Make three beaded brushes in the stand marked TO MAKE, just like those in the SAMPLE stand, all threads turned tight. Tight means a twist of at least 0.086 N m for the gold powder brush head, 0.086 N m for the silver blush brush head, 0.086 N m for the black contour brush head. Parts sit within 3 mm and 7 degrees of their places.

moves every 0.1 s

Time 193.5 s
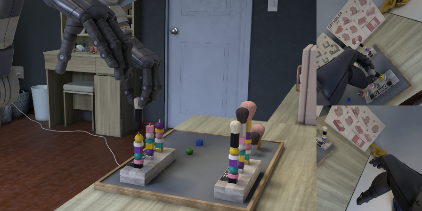C513 R479525427500600500592500461096t515488623i521606624m504606625r487607622l472604602e424538461 L495551491500600501415500552014t515468624i524440625m506439625r490457556l478458551e510483572

Lt501491498m500504499
Li499505499
L499500500
L499505500t501494499i499503499m500503499
L498511501t500495499m500502499r500500501l500501501
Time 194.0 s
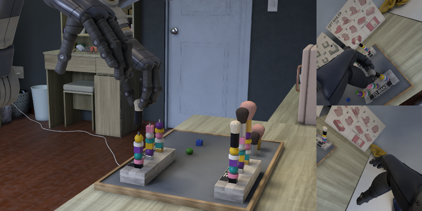C513 R479525427500600500592500461096t515488623i521606624m504606625r487607622l472604602e424538461 L495552490500600500415500553015t515469625i524440626m506439626r490457556l478458551e510484572

L498512502t500496499i499503499r500501502l501501502
L499510501
L500508501r500501502l501501502
L499506500r500501502
L499503500
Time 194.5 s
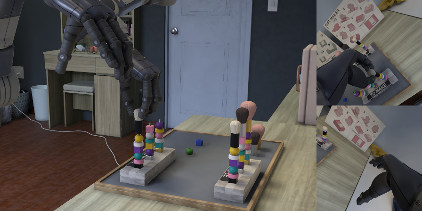C513 R479525427500600500592500461096t515488623i521606624m504606625r487607622l472604602e424538461 L495557491500600500415500553015t514469625i524440626m506439625r490459560l479460554e509487572

hold
L499500501
hold
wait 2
Le498507503
Le493523510
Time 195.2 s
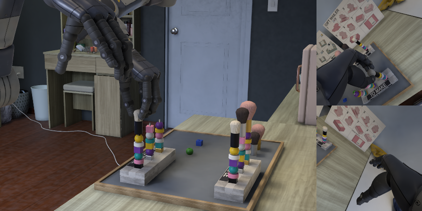C513 R479525427500600500592500461096t515488623i521606624m504606625r487607622l472604602e424538461 L495558491500600500415500553015t514469625i524440626m506439625r490459560l479460554e509489572

Le486538514
Le482542514
Le479541512
Le476540509
Le473539507
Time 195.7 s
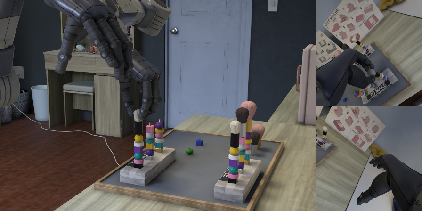C513 R479525427500600500592500461096t515488623i521606624m504606625r487607622l472604602e424538460 L495557491500600500415500553015t514469625i524440626m506439625r490459560l479460554e498510579

Le471537505
Le469535502
Le467533499
Le466530497
Le465527495
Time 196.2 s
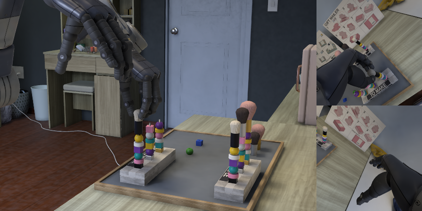C513 R479525427500600500592500461096t515488623i521606624m504606625r487607622l472604602e424538460 L495557491500600500415499553015t514469625i524440626m506439625r490459560l479460554e481529580

Lt502495498l500500501e464525493
Le464522491
Le466518490
Lt501493499e468515489
Lt500490498i499505499m500503499r500499498l500499498
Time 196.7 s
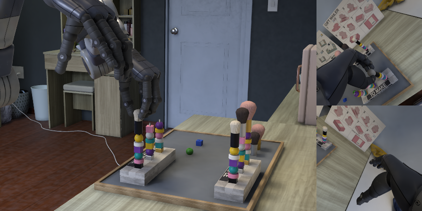C513 R479525427500600500592500461096t515488623i521606624m504606625r487607622l472604602e424538460 L495557491500600500415500553015t515469624i524439626m506439625r490459560l479460555e462540575

Le492503497
Li499506498m500504499r500499497
Lt501493498i499505498m500503499l500499498
Lt501494498i499504498
Lt501495499i499503499r499500500l501500500
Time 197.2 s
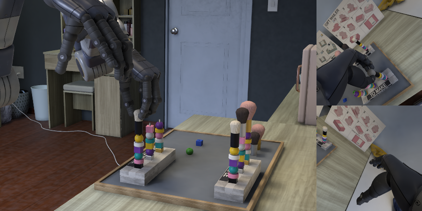C513 R479525427500600500592500461096t515488623i521606624m504606625r487607622l472604602e424538461 L495558491500600500415500553015t515469624i524440625m506439625r490458557l478458552e460541574

Lm500502499r499500501
Lt501493498i499504499
hold
Lt500493498
Lm500503499
hold
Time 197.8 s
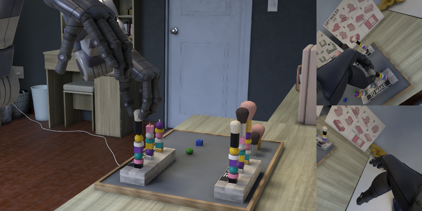C513 R479525427500600500592500461096t515488623i521606624m504606625r487607622l472604602e424538461 L495557491500600500415500553015t515469624i523439626m506438625r490458558l479459553e460541574

Lr500500499
Lt501491498i499505499m500504499
L499500501t501490497i499506498l500500499
L499501501500501500500m500505498r500499499
L499501501500510500500
L499501501500522500500r500499499
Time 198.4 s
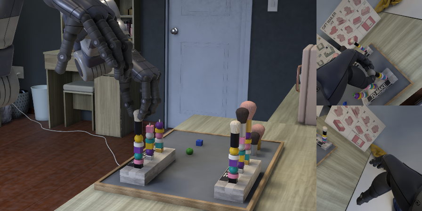C513 R479525427500600500592500461096t515488623i521606624m504606625r487607622l472604602e424538461 L494558491500600500421500561014t515469624i523440625m506439625r490457557l478459552e459541575

L500501502500536500500t501489497l500499499e503497517
L499501501500547500500t501488497i499506498
L500501501500552500500t501486496i499507498m500505498r500500499
L500501501500553500500
L500501501500553501500m500506498
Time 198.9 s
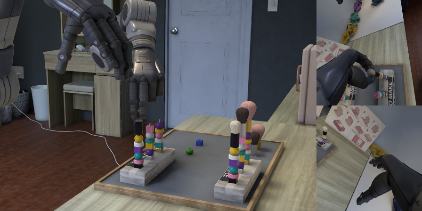C513 R479525427500600500592500461096t515488623i521606624m504606625r487607622l472604602e424538460 L494558491501600501498499600013t515468624i524440625m506439625r490457556l478458551e470535584

L500500501500553501500
L500500500500553501500
L499500500500553501500
L499500500499553501500
L499500500499553500500
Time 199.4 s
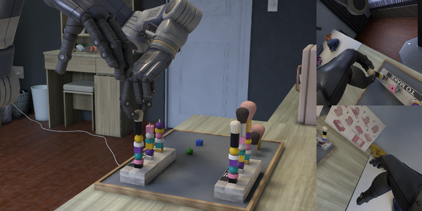C513 R479525427500600500592500461096t515488623i521606624m504606625r487607622l472604602e424538461 L495558491500600500582500557013t515468624i524440625m506439625r490457556l478458551e492520576

L499500500500553500500e525469456
L499500500501552500500
L499500500500543500500
L498500500500532500500
L498500501500519500500
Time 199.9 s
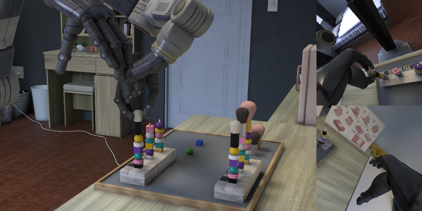C513 R479525427500600500592500461096t515488623i521606624m504606625r487607622l472604602e424538461 L495558491500600500598500482013t515468624i524440625m506439625r490457556l478458551e500507556

L499500501
hold
hold
L499500500500498500500t500489497i499506498m500505498
L499500500500495500500t500496499i500502499m500502499
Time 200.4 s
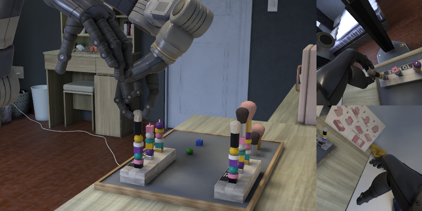C513 R479525427500600500592500461096t515488623i521606624m504606625r487607622l472604602e424538461 L495558491499600500598500482014t515468624i524440625m506439625r490457556l478458551e500507554

L499500501500487500500t500501500i500499500m500499500e501502510
L499500501500478499500t500502500i500498500m500498500
L499500502500464499500t500503500i500497500m500497500
L499500502500451500500t501504500i500496500m500496500
L499500502500446500500i500496500e480528545
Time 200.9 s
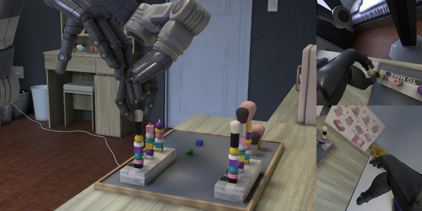C513 R479525427500600500592500461096t515488623i521606624m504606625r487607622l472604602e424538461 L495558491500600500590500544022t515473624i524436625m506435625r490457556l478458551e497514568

L499499501500445500500t500501500i500496500m500497500r500501502l500501501
L499499500500444500500r500502504l500501502
L499500500500444500500r500501503l501502506
L498500500500445500500t500501500r500501506l501501503e460527520
L498499500500445500500t500501500r500501505l501501505
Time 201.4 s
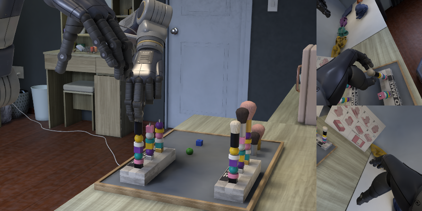C513 R479525427500600500592500461096t515488623i521606624m504606625r487607622l472604602e424538461 L494558491500600500508500600026t515473624i524433625m506433625r490459561l478460555e478530585

L499499500500444499500r500500504l501501504
L500499500500444499500r500500502
L499500500500445500500r500500502
L499501501501445500500l500500501
L499501501501444500500e507502469
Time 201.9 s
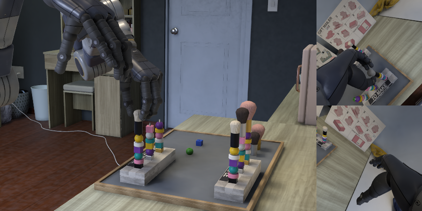C513 R479525427500600500592500461096t515488623i521606624m504606625r487607622l472604602e424538461 L494558491499600499418500557026t515474624i524433625m506433625r490459565l479461559e459541577

L499501501501446499500
L500500500501455499500
L499499500501468499500
L499499501501483500500
L498500501501494500500
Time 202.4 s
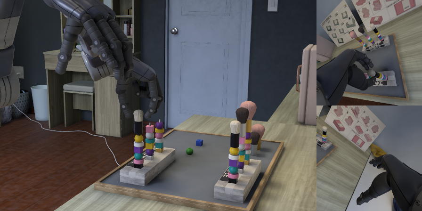C513 R479525426500600500592500461096t515488623i521606624m504606625r487607622l472604602e425538460 L495558491500600500400500500026t515474624i524433625m506433625r490459566l479461560e466539563

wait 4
L500500501
hold
hold
hold
Lt500496500i500505500m500505500
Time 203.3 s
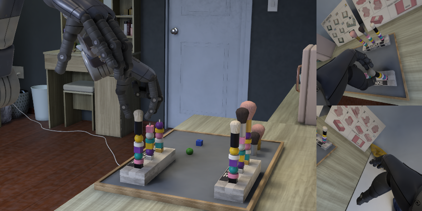C513 R479525427500600500592500461096t515488623i521606624m504606625r487607622l472604602e425538460 L495558491500600500400500499026t515474624i524433625m506433625r490459566l479461560e467539562

hold
L500499501t500496500i500505500m500505500
Lt500496500i500505500m500505500
Li500505500m500505500
Lt500501500i500505500m500501500
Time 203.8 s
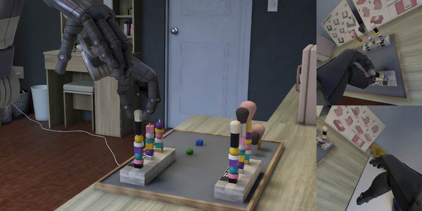C513 R479525427500600500592500461096t515488623i521606624m504606625r487607622l472604602e425538460 L495558491500600500400500499016t515470625i524440626m506439626r490459566l479461560e467539562

Lt500497499i499501499m500502499
Lt501490498i499503499m500504498r500500499l500500498
Lt502484496i499504498m500506497r500500497l501500497
Li499506498
L499499501500506500500t501485496i499508498m499508497r500500497l501499497
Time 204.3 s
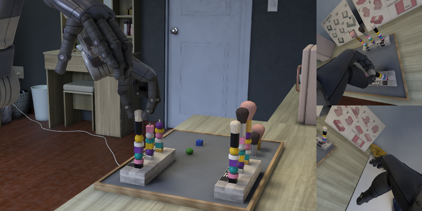C513 R479525427500600500592500461096t515488623i521606624m504606625r487607622l472604602e425538460 L495558491500600500400500499013t515468624i524440625m506440625r490459563l479461557e467539562

L499499501500517500500r500500497e495502516
L499500501500532500500l500500498
L499500502500545501500i498508497r500500497l500500498e481507534
L499500502500553501500
L499500501499556500500t501486495r500499497l500499498e496498530
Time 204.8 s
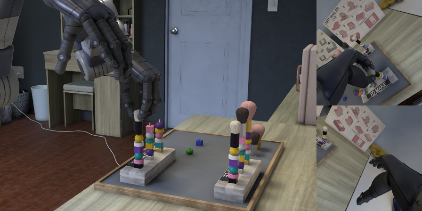C513 R479525427500600500592500461096t515488623i521606624m504606625r487607622l472604602e424538461 L495558491499600501420499560012t515468625i524441626m505440625r490460559l479460554e460541576

L499500500499556500500
L500500500500556500500
L500500501500556500500r499499498l500499498
L500500502500556501500
L499500501500556501500
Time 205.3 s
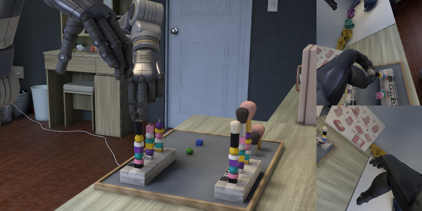C513 R479525427500600500592500461096t515488623i521606624m504606625r487607622l472604602e424538461 L495558491501600501512499599012t515468624i524441625m505441625r490458556l478459551e477530586

L499499500500556501500
L499499500500556501500
L499499500500556501500
L499499500500556500500
L499499500500556500500e522469452
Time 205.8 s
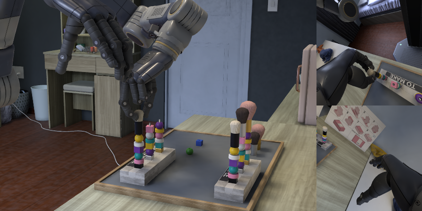C513 R480525427500600500592500461096t515488623i521606624m504606625r487607622l472604602e424538461 L495558491500600500592500539012t515468624i524441625m505441625r490458556l478458551e497514569

L499499500500549500500t500486496r500499500
L499499500500538500500
L499499500500524500500
L499499501500511500500
hold
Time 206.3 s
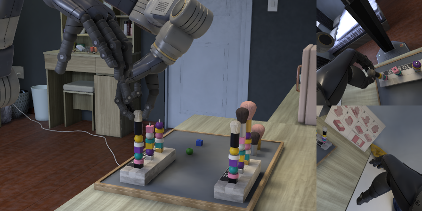C513 R479525427500600500592500461096t515488623i521606624m504606625r487607622l472604602e424538460 L495558491500600500598500481013t515468624i524441625m505441625r490457556l478458551e500506554

hold
hold
L499499500500498500500t500493498i499504499m500503499
L499499500500495500500t501500500i500501500m500501500
L499499501499487500500t500502500i500498500m500499500e501503511
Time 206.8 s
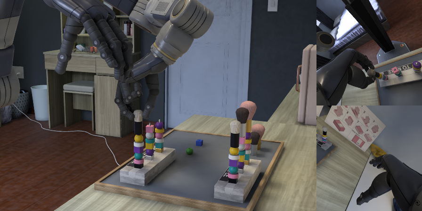C513 R479525427500600500592500461096t515488623i521606624m504606625r487607622l472604602e424538460 L495558491500600500599500483014t515469624i524441626m505440626r490457556l478458551e500506555

L500499502499478500500t500502500i500497500m500497500
L499500502500464500500t500503500i500496500m500496500
L499500501500451500500t500504500i500493500m500494500r500501502l500501501
L499500501500446500500t500502500i500495500r500503503l501503503e481527546
L499499501500445500500m501497500r500502506l501502505
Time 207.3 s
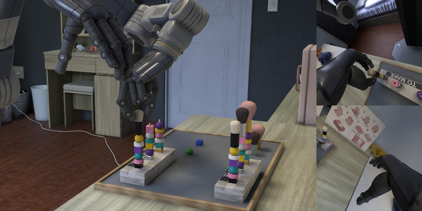C513 R479525427500600500592500461096t515488623i521606624m504606625r487607622l472604602e424538460 L495558491500600500585500553025t515474624i524434626m505434626r490459558l478460552e495516573

L499499501500444500500r500501504
L498500501500444500500r500500503l500500502
L498500500500445500500r500500502l500500502
L498499500500445500500r500500502
L499499500500444500500r500500502
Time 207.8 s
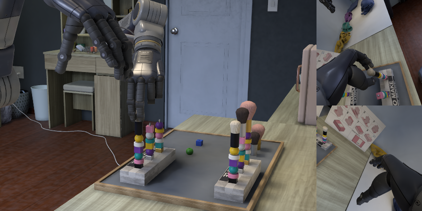C513 R479525427500600500592500461096t515488623i521606624m504606625r487607622l472604602e425538460 L495558491500600500497500600026t515474624i524433626m506433626r490460563l478461557e474532586

L499499500500444499500r500500502l501500502
L499500500501444499500r500500502e470517477
L499501500501445500500r500500502
L499501501501445500500l500500501
L499501501501446500500e519495463
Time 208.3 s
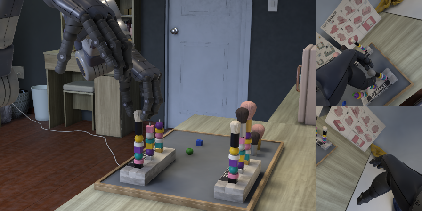C513 R479525427500600500592500461096t515488623i521606624m504606625r487607622l472604602e424538460 L495558491499600499418500557026t515474624i524433626m506433626r490460566l479461559e460541574

L499500500501455499500
L500500500501468499500
L499500501501483500500
L498499501501494500500
hold
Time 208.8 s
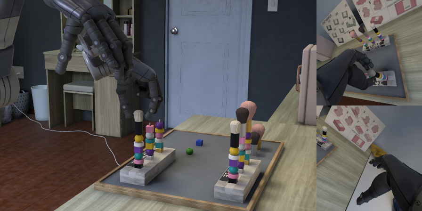C513 R479525427500600500592500461096t515488623i521606624m504606625r487607622l472604602e424538461 L495558491500600500400500499026t515474624i524433626m506433626r490460566l478461559e467538563

hold
Lt500496500i500505500m500505500
L500500501t500495500i500506500m500506500
Lt500495500i500506500m500506500
Lt500496500i500506500m500506500
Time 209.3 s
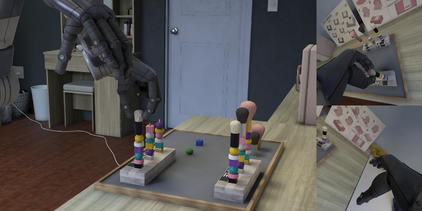C513 R479525427500600500592500461096t515488623i521606624m504606625r487607622l472604602e424538461 L495558491500600500400500499017t515470625i524438626m506438626r490460566l478461559e467538563

Lt500501500i500506500m500502500
Lt500498499i499502499m500502499
Lt501491498i499503499m500504498r500500499l500500499
Lt501485496i499504498m500505497r500500497l501500497
L499499501500502500500t501488497
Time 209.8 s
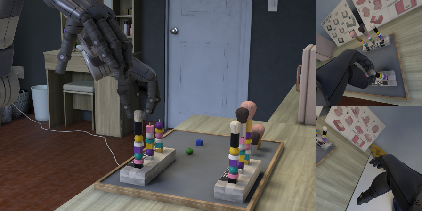C513 R479525427500600500592500461096t515488623i521606624m504606625r487607622l472604602e424538461 L495558491500600500400500499014t515469624i524440626m507440626r490460565l478461558e467538563

L499499501500512500500i499505498r500500497l501499497
L499500501500524500500m499506498r500500497l501499497
L499500501500538500500e486506531
L499500501500550500500t501489497i499506498r500500497l500500498
L499500501500555500500t500488497r500499497l500500498e490501533
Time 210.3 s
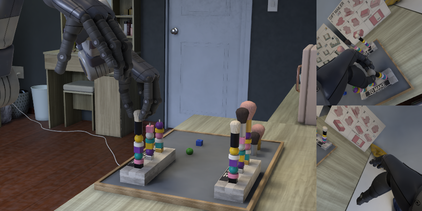C513 R479525427500600500592500461096t515488623i521606624m504606625r487607622l472604602e424538460 L495558491500600501409500542013t516469624i524440626m506440625r490460561l479460554e461540575

L499499501500556500500t500487496i498507498m500506497l500500498
L500499501500556500500t500486496m500507497r500499498l500499498
L500500501500556501500r500499498
L499500501500556501500
L499500501500556501500l500499499
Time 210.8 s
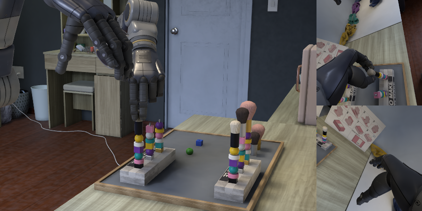C513 R479525427500600500592500461096t515488623i521606624m504606625r487607622l472604602e424538460 L495558491501600501502499600013t515468624i523441626m506440625r490458557l478459552e475531586

L500500501500556501500m500506497r499499499
L500499500499556501500
L499499499500556501500
L499499499500556500500e532468457
L499499499500556500500
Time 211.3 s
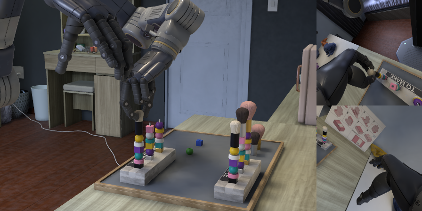C513 R480525427500600500592500461096t515488623i521606624m504606625r487607622l472604602e424538461 L495558491500600500587499549013t515468624i523441626m506440625r490458556l478458551e496515572

L499499500500554500500
L498498500500544501500
L498498500500532500500e505482471
L499499501500517500500
hold
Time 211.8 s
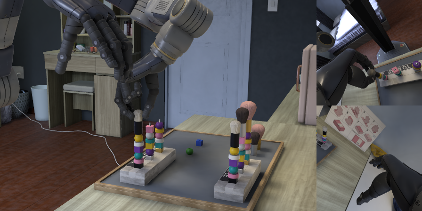C513 R479525427500600500592500461096t515488623i521606624m504606625r487607622l472604602e424538461 L495558491500600500598500480013t515468624i523440626m506440625r490458556l478458551e501505554

hold
hold
L499499501500498500500t500489497i499506498m500505498
L499499501500494500500t500496499i500502499m500502499
L499500501499484500500t500501500i500499500m500499500
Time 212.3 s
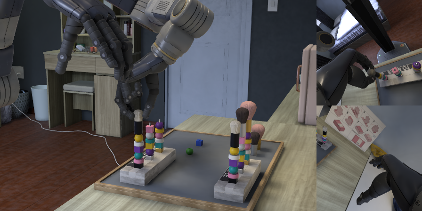C513 R479525427500600500592500461096t515488623i521606624m504606625r487607622l472604602e424538461 L495558491500600500599501484014t515469624i524440626m506440625r490458556l478458551e501505555

L499500501499473499500t500502500i500498500m500498500
L499499501500460499500t500503500i499497500m500497500e493518535
L499499501500449500500t501504500i500496500m500496500
L500500501500445500500t500504500i500494500m500495500r500500503l500501504e479527546
L499500501500445500500t500502500r500501504l500501503
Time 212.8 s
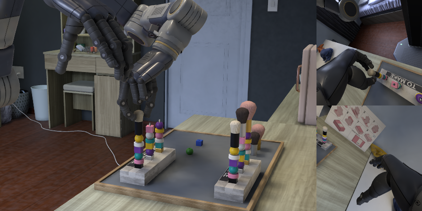C513 R479525427500600500592500461096t515488623i521606624m504606625r487607622l472604602e424538461 L495558491500600500587500549022t515473624i523436626m506435625r490458556l478458551e495516575

L498499501500445500500r500500505l501502506
L498499501500444500500r500500504l500501503e464527529
L498500500500444500500r500500503l500500503
L499500500500445500500r500500502l500500502
L499499499500445500500i500501500r500500502
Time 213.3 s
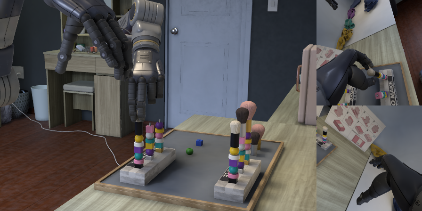C513 R479525427500600500592500461096t515488623i521606624m504606625r487607622l472604602e424538461 L495558491500600500491500600027t515474624i524432626m506433625r490458563l478460557e474531587

L499499500500444499500
L499500500500444499500l501500501
L499501501501444500500r500501501e488511469
L499501501501444500500
L500501501501447499500l500501501
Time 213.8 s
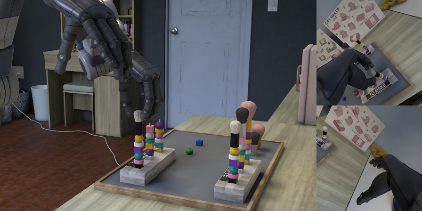C513 R479525427500600500592500461096t515488623i521606624m504606625r487607622l472604602e424538460 L495558491499600499409500542026t515474624i524433626m506433625r490459565l479460559e462540573

L499500501501459499500r500501501
L499499501501474500500
L499500501501487500500
hold
hold
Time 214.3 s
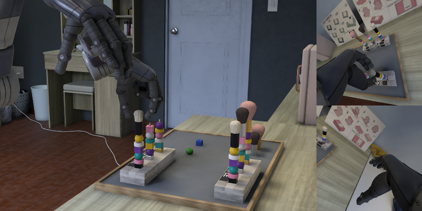C513 R479525427500600500592500461096t515488623i521606624m504606625r487607622l472604602e424538460 L495558491500600500400500499026t515474624i524433626m506433625r490460566l478461560e467538563

L499499501
Lt500495500i500505500m500505500
Li500506500
L499500501t500495500i500506500m500505500
Lt500495500i500507500m500506500
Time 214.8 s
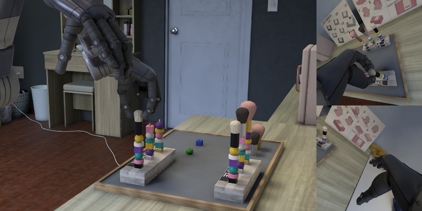C513 R479525427500600500592500461096t515488623i521606624m504606625r487607622l472604602e424538460 L495558491500600500400500499017t515470625i524438626m506438626r490460566l478461560e467538563

Lt500500499i500502500m500505500
Li500501499m500503500
Lt500492498i499505498m500502498l501499499
Lt501486497i499507498m500503498r500500497l501499498
L499500501500502500500m500503498l501499497e504498502
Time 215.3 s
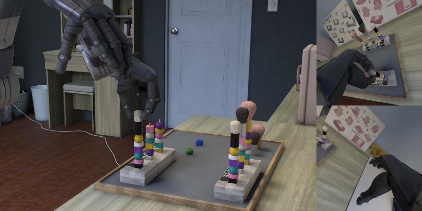C513 R479525427500600500592500461096t515488623i521606624m504606625r487607622l472604602e424538460 L495558491500600500400500500014t515469624i524440626m506440625r490460564l479461558e467538563

L499500501500512500500m500504498r500500497
L500500501500524500500m500505498r500500497l501500498
L499500501500538500500i498507498r500500497l501500498
L499500501500550500500t501488497i498508498l500500498e483505535
L499500501500555500500t502487496i498508497m499506497r500500497l500500498
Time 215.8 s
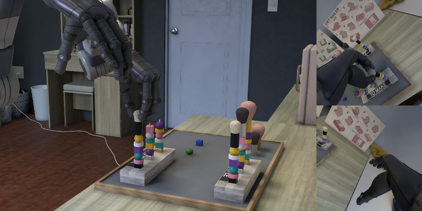C513 R479525427500600500592500461096t515488623i521606624m504606625r487607622l472604602e424538460 L495558491500600501420500560013t515468624i524440626m506440625r490460561l479460555e462540575

L499500501500556500500t502485496i499509497m499507497l500500498e510491530
L499500500500556500500r500499497l500499498
L500500501500556501500l500499498
L500500502500556501500r500499498
L500500501500556501500
